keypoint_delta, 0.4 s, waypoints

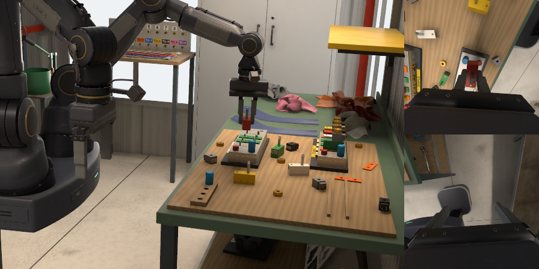R -192 358 1049, 0 100 0, -22 0 -98, 110. L 149 412 1653, 0 100 0, -100 0 2, 23. Base. Camera 562, 1 27 96, 100 -4 0

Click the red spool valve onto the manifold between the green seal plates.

R500500500 L520486591530499486470499518
